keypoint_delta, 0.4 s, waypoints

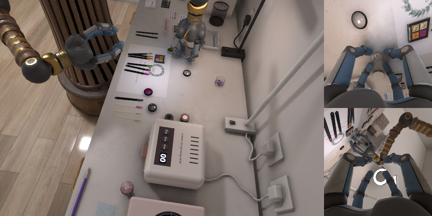R -143 514 630, 79 0 61, 0 -100 0, 51, tips 0 -36 178, 35 0 179, 0 35 179, -35 0 179. L 161 670 751, -1 100 0, -93 -1 -36, 50, tips 0 35 178, 35 0 179, 0 -35 179, -35 0 179. Camera 1442, 6 84 54, 100 -7 0

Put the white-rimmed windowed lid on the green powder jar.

R500501500499504501499495501t500500500m500500500 L500507501496500497504500500t500501500i500500499m500500499r500500500
